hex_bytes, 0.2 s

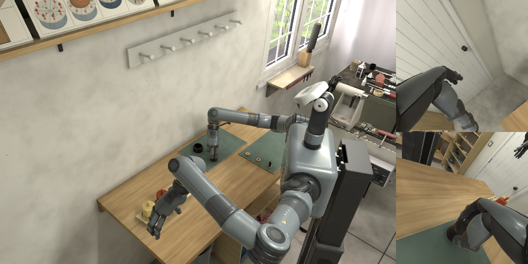R 113 1231 1446, 0 100 0, -10 0 -100, 34, tips 17 21 123, 26 72 125, 6 72 124, -14 43 57. L -95 938 747, 0 100 1, 74 0 67, 96, tips 17 13 122, 29 -106 123, 6 -107 125, -18 -107 121. Camera 2169, 1 60 80, 100 -2 0

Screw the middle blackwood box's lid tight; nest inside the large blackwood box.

7FD7FF8078008007FFCCC8008008008008008008008008008008008008028028008008007FF000800800800800800800800800800800800800
